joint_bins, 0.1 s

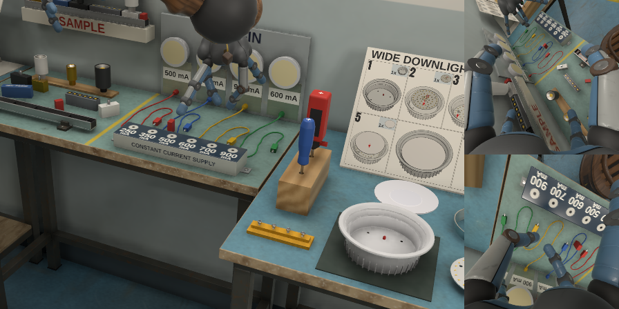R joints 50 60 -94 90 58 -87 -44, 696 -267 907, 1 -4 -100, 6 100 -4, 19, tips 0 -19 179, 146 0 158, 0 19 178, -146 0 157. L joints 49 23 -38 106 66 -106 34, 648 213 1066, 16 -72 -67, -97 -25 4, 195, tips 0 110 179, 110 0 179, 0 -110 179, -110 0 179. Torso joints 485. Camera -372 -1094 1476, 71 53 -47, 62 -78 6

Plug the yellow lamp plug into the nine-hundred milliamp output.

121 130 130 113 137 128 107 26 128 128 128 128 128 128 128 128 128 128 128 128 128 128 128 128 128 128 128 255 128 128 128 128 128 128 128 128 128 128 128 128 128
